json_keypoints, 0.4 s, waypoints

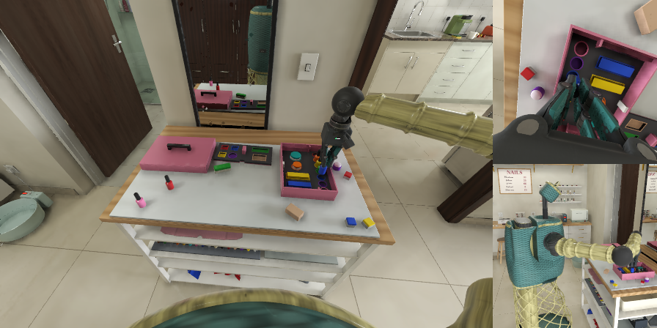R 647 -377 125, -1 0 -100, 21 98 0, 9. Base. Head -7 43. Camera 132 -12 616, 73 -9 -68, -12 -99 0
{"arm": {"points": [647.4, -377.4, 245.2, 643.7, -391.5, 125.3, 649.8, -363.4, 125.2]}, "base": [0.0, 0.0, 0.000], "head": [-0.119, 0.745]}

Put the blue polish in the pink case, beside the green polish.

{"arm": {"points": [646.8, -383.7, 226.6, 643.3, -396.6, 106.6, 648.9, -371.0, 106.6]}, "head": [-0.118, 0.745]}
